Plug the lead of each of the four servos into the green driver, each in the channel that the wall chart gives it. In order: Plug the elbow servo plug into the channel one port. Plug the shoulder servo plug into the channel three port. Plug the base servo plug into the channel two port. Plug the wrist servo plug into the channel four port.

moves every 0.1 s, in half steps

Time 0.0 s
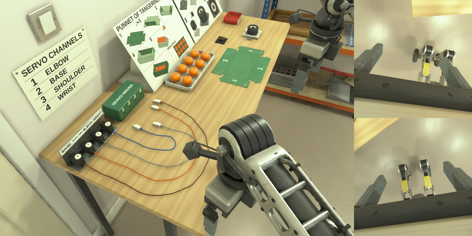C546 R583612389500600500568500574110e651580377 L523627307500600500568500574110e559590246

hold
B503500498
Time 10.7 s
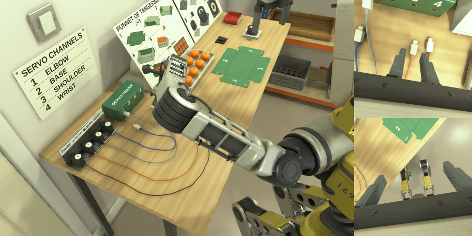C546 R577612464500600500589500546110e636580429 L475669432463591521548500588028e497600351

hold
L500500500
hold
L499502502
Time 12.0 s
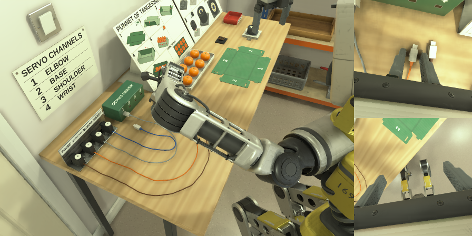C546 R577612464500600500589500546110e636580429 L473677434463591521549500587028e496603355

hold
hold
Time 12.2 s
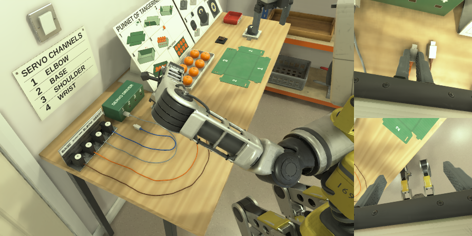C546 R577612464500600500589500546110e636580429 L473677434463591521549499587013e496603355

hold
L500496500
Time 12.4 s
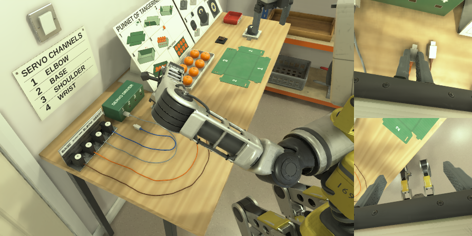C546 R577612464500600500589500546110e636580429 L473677434463591521549500587013e496603355

L496478499
L487462500500498500500
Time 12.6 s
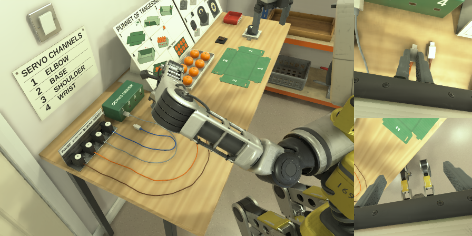C546 R577612464500600500589500546110e636580429 L472674434463591521548500588013e496603354

L464466502500494500500
L444482504498492499500
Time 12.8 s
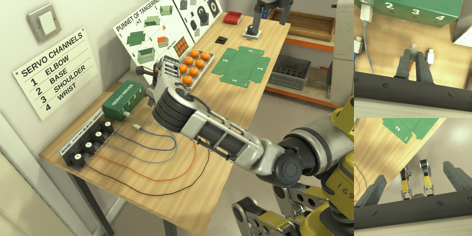C546 R577612464500600500589500546110e636580429 L467671434463591520546500589013e496603354

L448496507
L462502507499498502500
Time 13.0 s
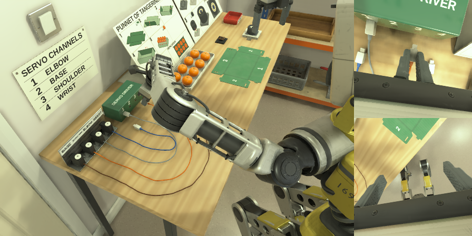C546 R577612464500600500589500546110e636580429 L462671435463591518545500589013e496604356

L482502505
hold
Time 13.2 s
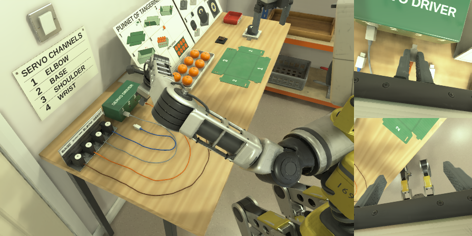C546 R577612464500600500589500546110e636580429 L461671436462591518545500590013e496605357

L500500500
hold
L498500501
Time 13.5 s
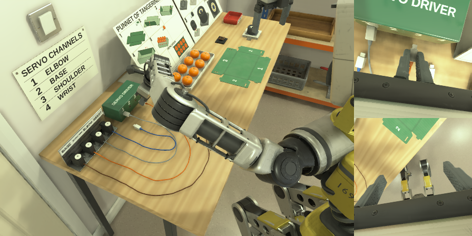C546 R577612464500600500589500546110e636580429 L461671436462591518545500589013e496605357

L490502505
L483502509
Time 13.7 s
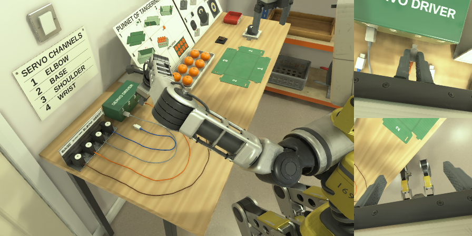C546 R577612464500600500589500546110e636580429 L460671436462591518544500590013e496605357

L483502509
L488500507
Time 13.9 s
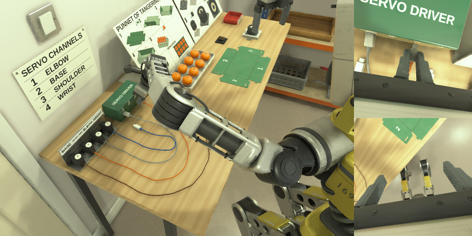C546 R577612464500600500589500546110e636580429 L458672437462591518544500590013e496606359

L488500507
L485500508
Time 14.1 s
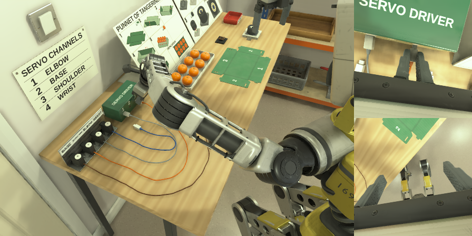C546 R577612464500600500589500546110e636580429 L457671437462591518545500590013e496606359

L483500507
L481500509
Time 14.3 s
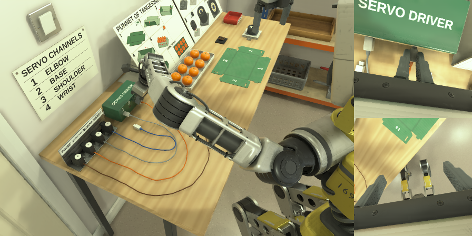C546 R577612464500600500589500546110e636580429 L457671438463591518545501590013e496607360

L481500509
L488500505
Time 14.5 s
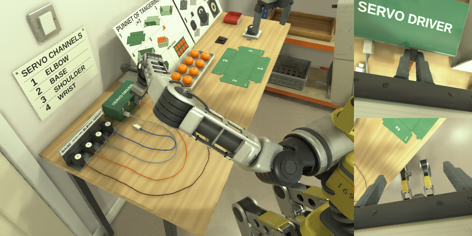C546 R577612464500600500589500546110e636580429 L456671438463591517545501589013e496607361

L496500501
L502500499
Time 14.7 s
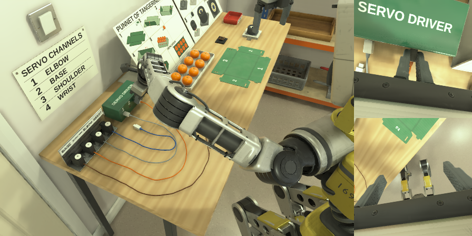C546 R577612464500600500589500546110e636580429 L456671438463591518545501589013e496607361

L503500497
hold
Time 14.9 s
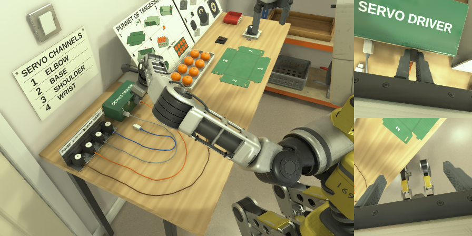C546 R577612464500600500589500546110e636580429 L456671438462591519545500589013e496606360

hold
L502500499499500498515
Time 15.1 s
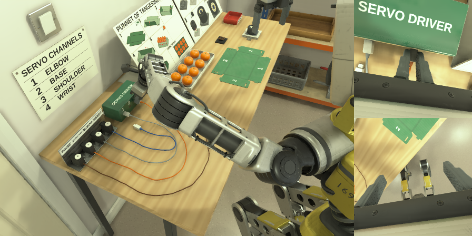C546 R577612464500600500589500546110e636580429 L456671438462590519545500589013e496606360

hold
L503500497500500500500
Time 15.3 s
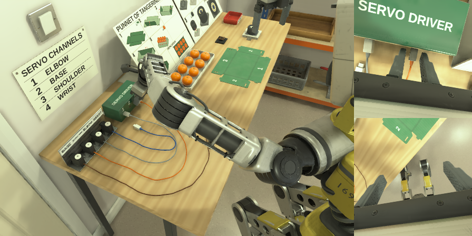C546 R577612464500600500589500546110e636580429 L456671438463591518545500589028e496607360

hold
L502498501
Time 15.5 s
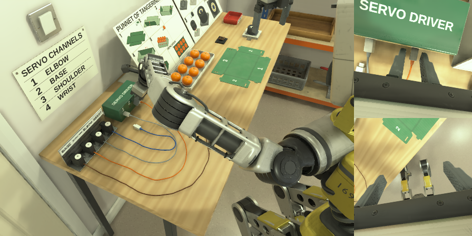C546 R577612464500600500589500546110e636580429 L456671438462591519545500589028e495606359

L508482500
L519466499
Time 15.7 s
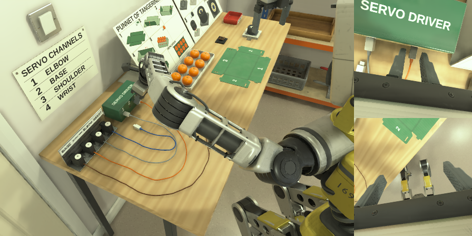C546 R577612464500600500589500546110e636580429 L457669438462591519545500589028e496606359

L543466504500496500500
L563480513500492500500e512482508
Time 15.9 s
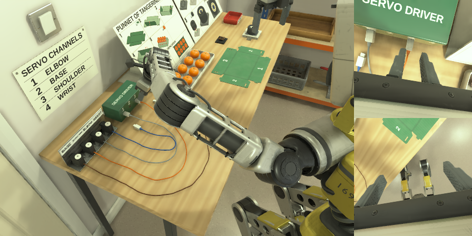C546 R577612464500600500589500546110e636580429 L463666438462591518543500590028e497603359

L574496518500490500500e508494515
L571510519500490500500e504502520
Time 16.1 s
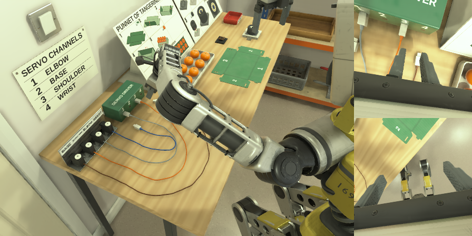C546 R577612464500600500589500546110e636580429 L469665440461591517540500591028e498602360

L554522514500492500500e500512521
L533526510500494500500e497512516
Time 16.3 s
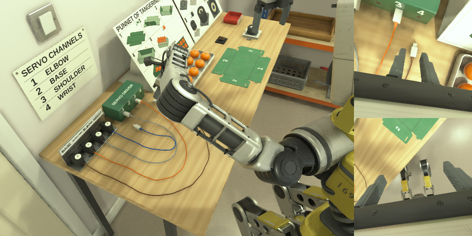C546 R577612464500600500589500546110e636580429 L476668442460591516537500593028e498603362

L513520504
L504506501
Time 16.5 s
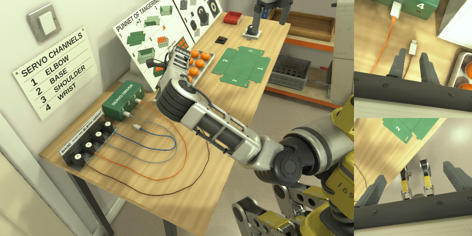C546 R577612464500600500589500546110e636580429 L477670442460591515536500593028e498604364

hold
hold
L493518502
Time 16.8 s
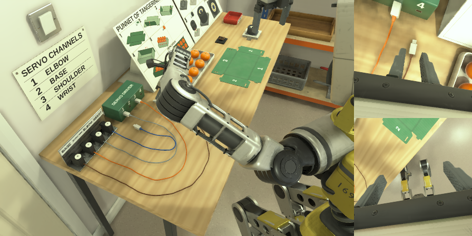C546 R577612464500600500589500546110e636580429 L477670442460591515536500593028e498604363

L486534504
L486538506
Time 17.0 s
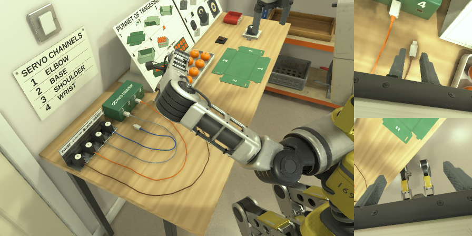C546 R577612464500600500589500546110e636580429 L476673443460591515536500593028e497606364

L490530505
L495516503
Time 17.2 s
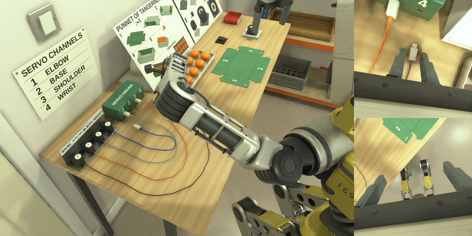C546 R577612464500600500589500546110e636580429 L475676443460591515536500593028e497607366

hold
hold
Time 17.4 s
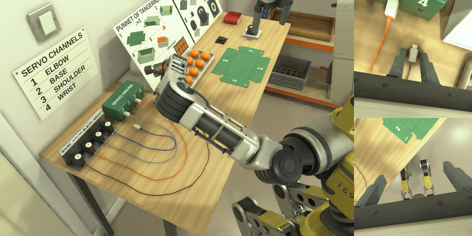C546 R577612464500600500589500546110e636580429 L474677443460591515536500593028e497607366

L500500500500500500472
hold
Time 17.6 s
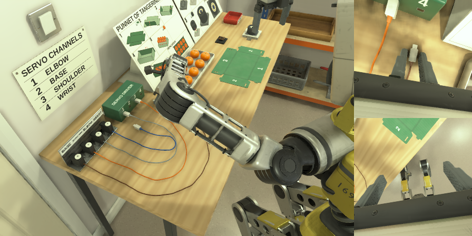C546 R577612464500600500589500546110e636580429 L474677443460591515536500593013e497607366

hold
hold
L500496500
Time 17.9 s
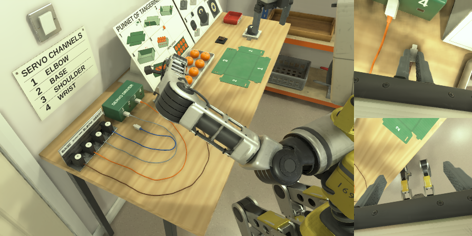C546 R577612464500600500589500546110e636580429 L474677443460591515536500593013e497607366

L500478500
L497458497
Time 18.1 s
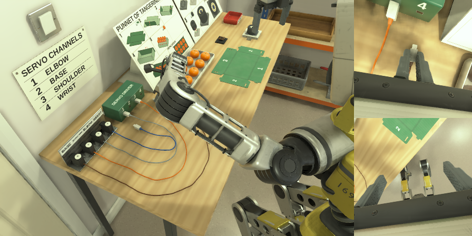C546 R577612464500600500589500546110e636580429 L474674443460591515536500593013e497607365

L483448480501504498500
L465452462500506500500
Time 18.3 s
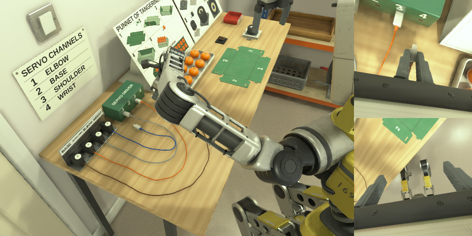C546 R577612464500600500589500546110e636580429 L472669441461591516538500592013e497605362

L450470445500508500500
L444490437500508500500
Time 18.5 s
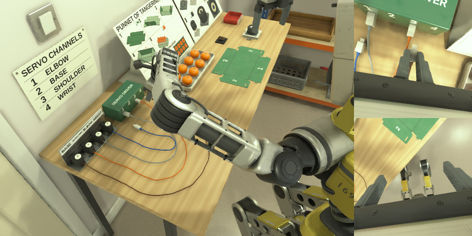C546 R577612464500600500589500546110e636580429 L466666434462591518541500591013e495605356

L444508442500506500500
L451518456500506500500
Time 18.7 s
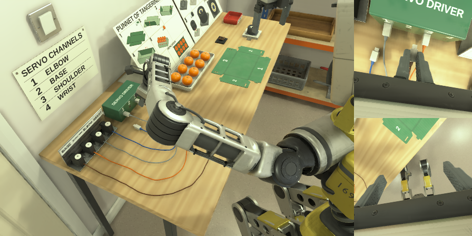C546 R577612464500600500589500546110e636580429 L460667428462591519543499590013e493607349

L465524477
L479526494
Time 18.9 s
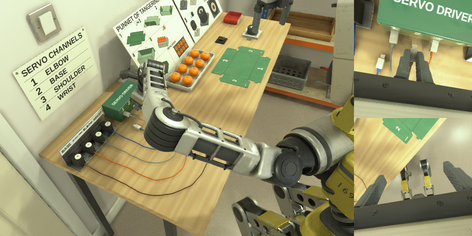C546 R577612464500600500589500546110e636580429 L457669427462591519544499590013e491609346

hold
L499504502
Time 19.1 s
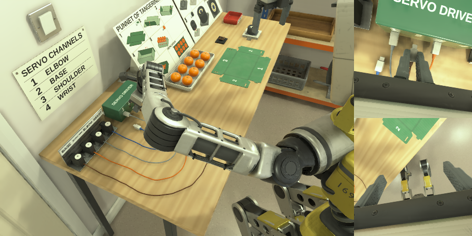C546 R577612464500600500589500546110e636580429 L456671427462591519544499590013e491610346

hold
hold
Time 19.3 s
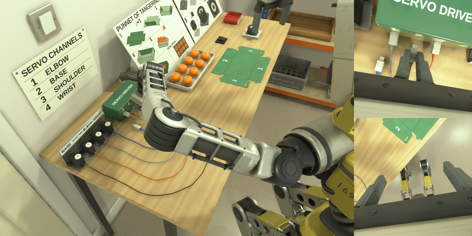C546 R577612464500600500589500546110e636580429 L456671427462591519544499590013e491610346

L490500505
L483500509
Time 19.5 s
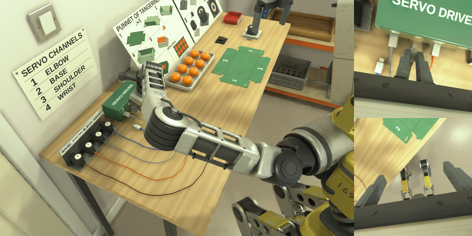C546 R577612464500600500589500546110e636580429 L455671427462591519544499590013e491610347

L483502509
L486500506499502502500
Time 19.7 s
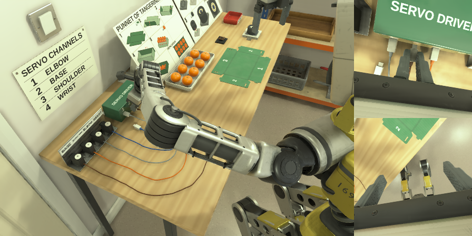C546 R577612464500600500589500546110e636580429 L453671428462591519544500590013e491610348

L488500505
L485500508
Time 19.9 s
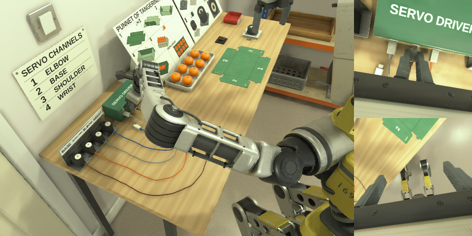C546 R577612464500600500589500546110e636580429 L453671429462591519545500589013e491611349

L483500509
L481500509
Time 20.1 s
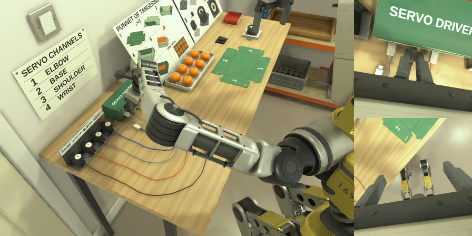C546 R577612464500600500589500546110e636580429 L452671429463591518545500590013e491611350

L481500509
L488500505
